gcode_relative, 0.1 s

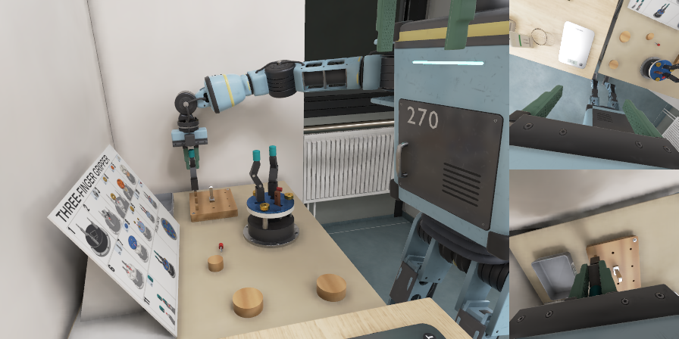R 566 -515 128, 0 0 -100, -100 10 0, 19. L 336 184 481, 0 0 -100, 0 -100 0, 110. Base. Camera 663 553 473, -26 -91 -33, -96 29 -4

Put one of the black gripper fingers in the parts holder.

T1 G91 G1 X-0.1 Y-1.0 Z-1.9 A0.0 B0.0 C0.0 S0.0
